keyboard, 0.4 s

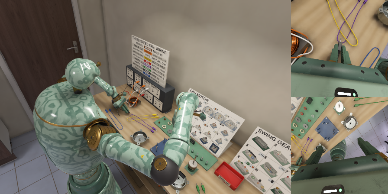R 190 622 525, -1 100 1, 17 1 -99, 110. L -119 895 985, 60 76 -26, -39 0 -92, 11. Base. Camera 932, 2 60 80, 100 -4 0

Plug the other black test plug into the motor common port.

L> a17 r85 w13 q11 x10
